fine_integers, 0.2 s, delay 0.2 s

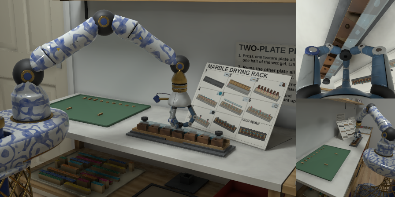R 418 -441 60, 1 0 -100, 100 -2 1, 26, tips 0 -21 132, 18 11 132, -18 12 132. Base. Camera -947 -1215 597, 80 54 -26, 56 -83 -1
41785,-44125,6009,22467,21920,89,2623,0,-2073,13192,1756,1073,13164,-1818,1245,13213,0,0,0

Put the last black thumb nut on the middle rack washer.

41756,-44145,6001,29085,11944,105,2350,0,-2097,13126,1673,1018,13123,-1691,932,13123,-4,14,0
